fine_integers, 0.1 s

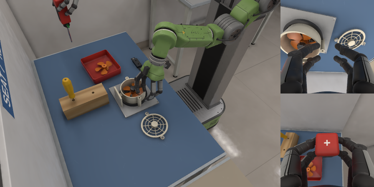R 724 -218 297, 70 6 -71, 8 -100 0, 35, tips 18 -26 145, 18 25 146, -18 25 146, -18 -26 146. L 550 210 91, 34 11 -94, -16 99 5, 35, tips 19 26 146, 18 -25 146, -18 -25 146, -18 25 146. Base. Camera 818 650 747, -30 -54 -79, -88 48 1
72389,-21830,29688,-28765,-1243,-11847,3500,1837,-2559,14518,1842,2541,14560,-1842,2523,14569,-1842,-2589,14577,55044,21019,9070,-2152,27799,1143,3504,1856,2557,14641,1842,-2547,14637,-1842,-2512,14633,-1842,2539,14644,0,0,0

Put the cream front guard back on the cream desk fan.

72341,-21823,29788,-28760,-1239,-11861,2023,1841,432,13117,2042,-1658,12362,-1642,-1676,12371,-1642,1512,12579,55271,21752,8923,-7730,26242,-225,3529,1856,2592,14636,1842,-2596,14637,-1842,-2612,14633,-1842,2485,14664,-15,-6,-3
